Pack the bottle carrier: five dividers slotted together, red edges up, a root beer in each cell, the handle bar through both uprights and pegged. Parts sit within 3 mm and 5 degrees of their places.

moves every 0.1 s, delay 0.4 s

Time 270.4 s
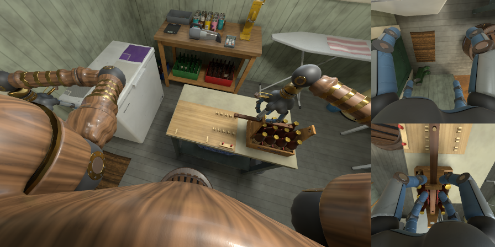C562 R620652343501600499585500553049t500465679i534501679m500534679r466500679e673579254 L316660343500600499589500546195t500610679i610500679m500390679r390500679e418599358

R504514498
R500506499
R499501499
hold
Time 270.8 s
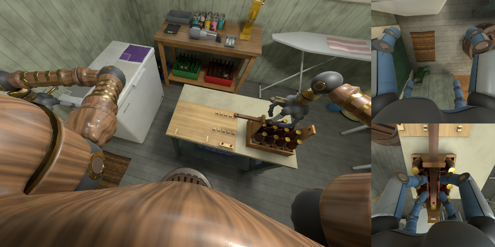C562 R634658340499600500586501551049t500466679i534501679m500534679r466500679e673582243 L316660344500600499589500546195t500610679i610500679m500390679r390500679e418599358

hold
R499510499t500506500i495499500m500495500r505500500
R498520499499499499500
R498515500t500506500i495500500m500495500r505500500
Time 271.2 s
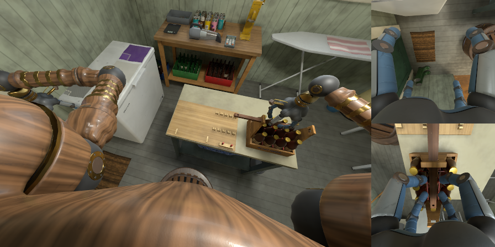C562 R634659340500600500586500551049t500466679i534501679m500534679r466500679e674583243 L316660343500600499589500546195t500610679i610500679m500390679r390500679e418599358

R499504499500500500500t500506500i495500500m500495500r505500500
Rt500506500i495500500m500495500r505500500
Rt500501500i499500500m500495500r505500500
Rt500504498i495499498m500496498r504500498
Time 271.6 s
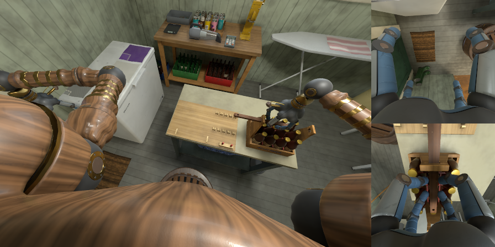C562 R634665340500600499585500552039t500471679i530500679m500530679r470500679e673586244 L316660343500600499589500546195t500610679i610500679m500390679r390500679e418599358

Rt500508496i489499495m499491495r509501495
Rt500512494i483499491m499486492r514501492
Rt500512494i483498491m498485492r514502492
hold
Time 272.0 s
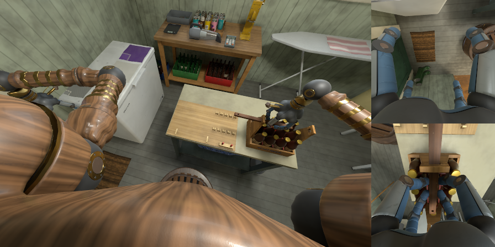C562 R634665340500600499586500552033t500474680i529501680m501527679r473499680e673586244 L316660343500600499589500546195t500610679i610500679m500390679r390500679e418599358

R502499499t500510495i486494493r511504495
R511499497m496487494e501496498
R521499494i486493493r510505495e502493492
R530499491500501500500
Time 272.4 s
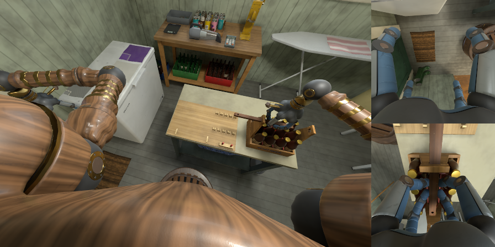C562 R634665340500600499586500552028t500477678i525503677m502524677r477498676e673586244 L316660343500600499589500546195t500610679i610500679m500390679r390500679e418599358

R534499490
R531499491i486492493m494487494r510506495
R524499493
R515499495
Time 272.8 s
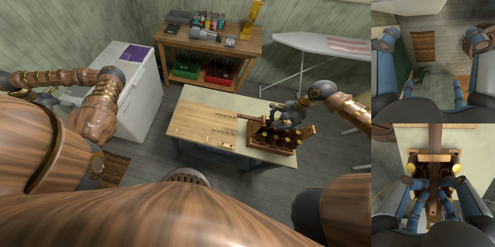C562 R642665338500600499586500552028t500477678i525503678m503524677r477498677e674584239 L316660343500600499589500546195t500610679i610500679m500390679r390500679e418599358

R506499497
R502500499i486491493m493487494r509507496
hold
hold
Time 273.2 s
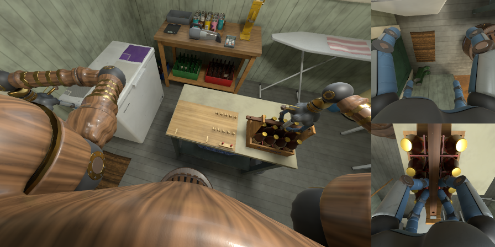C562 R653665335500600499586501551028t500477678i525502678m503524677r477498677e674583234 L316660344500600499589500546195t500610679i610500679m500390679r390500679e418599358

Ri486490493m492487493r510507495
R500499498
R502500498501500501500
R504501497501499502500e500499499
R507501496t501510494i486489493m491487493r510509495
R509499496
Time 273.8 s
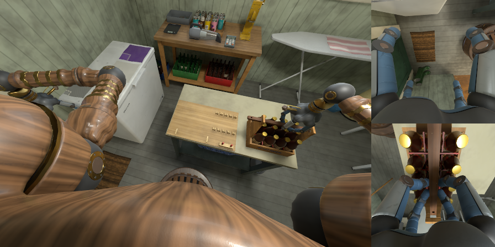C562 R653665335500600499586500551028t500477678i525502678m503524677r477499677e674583234 L316660343500600499589500546195t500610679i610500679m500390679r390500679e418599358

R510499497
R511499496
R513499495t501511495m490487494r509510495
R514499495
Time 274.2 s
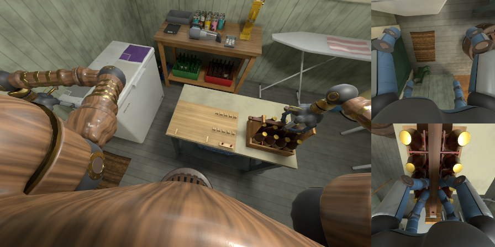C562 R656666334498600500585502552028t500477678i525502678m502524677r477499677e674583231 L316660343500600499589500546195t500610679i610500679m500390679r390500679e418599358

R513499495
R512499496
R508499497
R504499498t501511494m489487493
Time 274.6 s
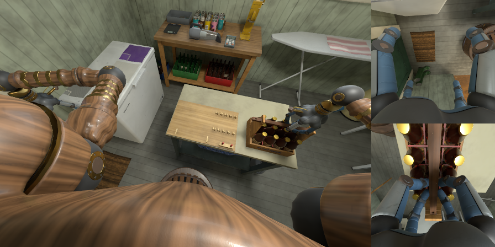C562 R662666333498600500585502552028t500477678i525502678m502524677r477499677e674583229 L316660343500600499589500546195t500610679i610500679m500390679r390500679e418599358

Rt501511494
Rt501511494
Rt501511494
Rt501511495r510509495
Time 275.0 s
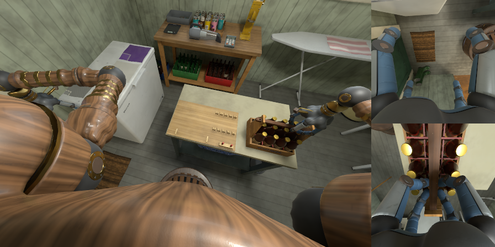C562 R666666332498600500585502552028t500477678i525502678m502524678r477499677e673583228 L316660344500600499589500546195t500610679i610500679m500390679r390500679e418599358

Rt501511495
Rt502511494
Rt502511494
R499499499t502511494
Rt502511494
Rt502511494
Rt502511494
Rt502511494
Rt501506497i493496497m496493497r505504498
Rt500500501i499500500m500499500r501500500
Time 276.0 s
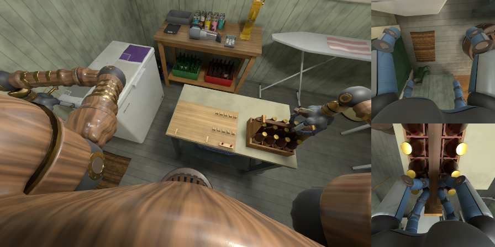C562 R666666332498600500585502552028t500477678i525502678m502524678r477498677e674583228 L316660343500600499589500546195t500610679i610500679m500390679r390500679e418599358

R499498499t500499500i501500500m500501500r499500500
Rt500498500i502499500m499502500r498501500
Rt500498499i502499499m499502499r497501499
Rt500498500i502499500m499503500r497501500
Rt500493500i506498500m498506500r493501501
Ri506498501m498506501
Ri504498501m498503501r495501501
Rt500499500i501499501m499501501
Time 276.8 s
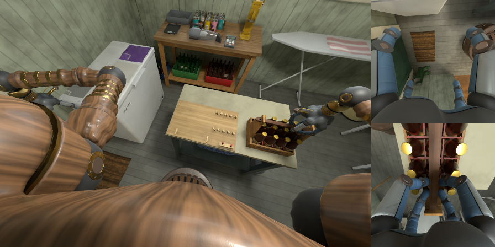C562 R666665332498600500585502552033t500474679i528503678m503527678r475498677e674583228 L316660344500600499589500546195t500610679i610500679m500390679r390500679e418599358

hold
hold
hold
hold
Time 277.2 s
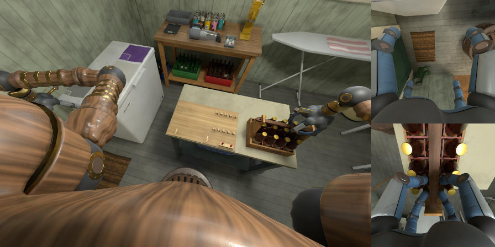C562 R666665332498600500585502552046t500467679i533501679m501533679r467499678e674583228 L316660344500600499589500546195t500610679i610500679m500390679r390500679e418599358

R499492499e502492504
R499482499
R490474498500496500500
R475471496500491500500
R464474495500486500500
R458480495500483500500e502488506
R455486494500482500500e502489508
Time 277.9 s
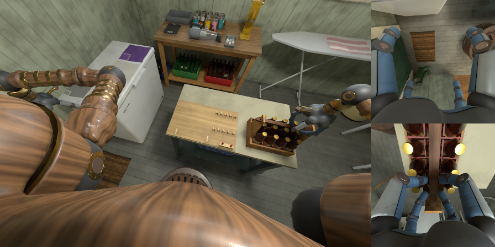C562 R665660332498600500585501553046t500467679i533501679m500533679r467500678e674578228 L316660343500600499589500546195t500610679i610500679m500390679r390500679e418599358

R454489494500482501500
R454492495500483501500
R454495494499483501500
R453498494499482500500e501499521
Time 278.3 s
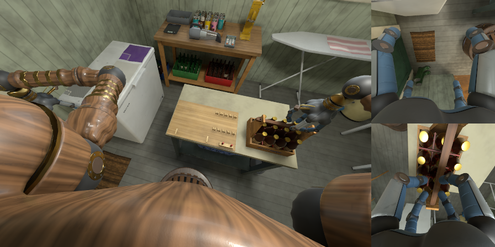C562 R649650330499600500571500570046t500467679i533501679m500533679r467500678e675573229 L316660344500600499589500546195t500610679i610500679m500390679r390500679e418599358

R453500494500482500500e500499523
R453502494500482501500e499503525
R454505494500482501500e499505526
R456509495500482501500e497507530
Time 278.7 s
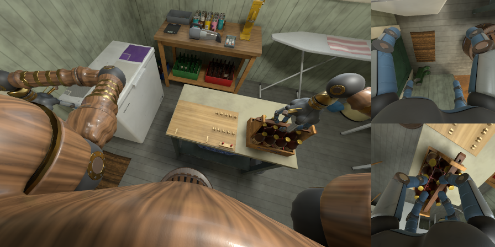C562 R632647328499600500552501585046t500467679i533501679m500533679r467500678e675572233 L316660344500600499589500546195t500610679i610500679m500390679r390500679e418599358

R459513495500483501500
R462519495500483501500
R465526495500482500500
R467530495500482500500
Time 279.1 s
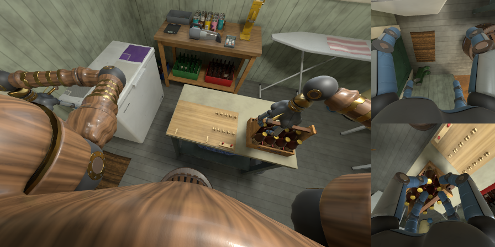C562 R608649325500600500523500597046t500467679i533501679m500532679r467500678e675573246 L316660344500600499589500546195t500610679i610500679m500390679r390500679e418599358

R468533495500483500500
R469534496501483501500e489518527
R470534496501482501500
R470535495500482500500
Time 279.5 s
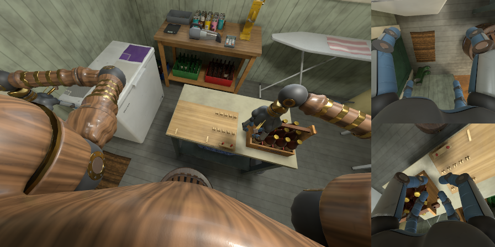C562 R592659323500600499496501600046t500467679i533501679m500532679r467500678e672581259 L316660343500600499589500546195t500610679i610500679m500390679r390500679e418599358

R471537495500483500500
R475540496501486500500
R481543497501489500500
R488538497500493500500e489520510
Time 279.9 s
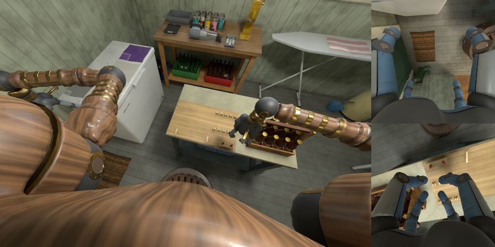C562 R578675321500600500469500595046t500467679i533501679m500532679r467500678e666590271 L316660343500600499589500546195t500610679i610500679m500390679r390500679e418599358

R495528498e494513504
R500516499e497507500
R500506499501500501500e499502499
Re501500499
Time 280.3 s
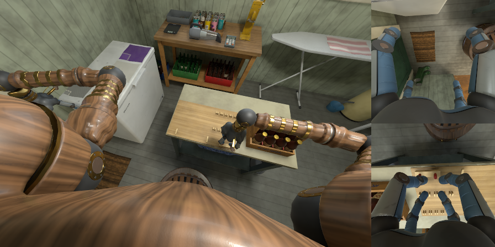C562 R568693320501600499450501587046t500467679i533501679m500532679r467500678e659600279 L316660343500600499589500546195t500610679i610500679m500390679r390500679e419599358

hold
R501499499
hold
hold
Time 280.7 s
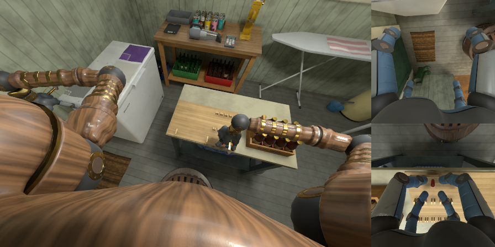C562 R567700320500600500449500586046t500467679i533501679m500532679r467500678e659602279 L316661343500600499589500546195t500610679i610500679m500390679r390500679e418599358

R502500499
hold
hold
hold
R501509499t500505500i494499500m500495500r504500500
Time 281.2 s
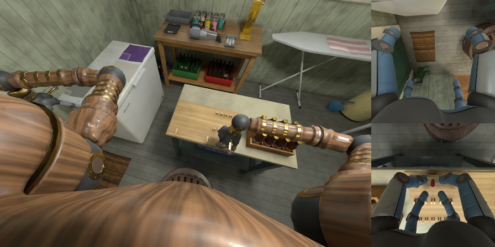C562 R567700320500600500449500586046t500467679i533501679m500532679r467500678e659602278 L316660343500600499589500546195t500610679i610500679m500390679r390500679e419599358

R501516499
R501511499t500505500i494500499m500495500r504500500
R501503499t500505500i494500499m500494499r504500500
Rt500505500i494500500m500494500r504500500
Rt500505500r504500500
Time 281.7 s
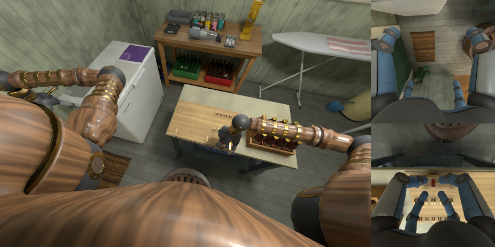C562 R568702320500600500449500586041t500470679i531500679m500530679r469500679e658604278 L316660343500600499589500546195t500610679i610500679m500390679r390500679e419599358

Rt500505500i495500500m500495500r505500500
Rt500505500i494500500m500494500r504500500
Rt500505500i494500500m500494500r505500500
Rt500505500i494500500m500494500r505500500
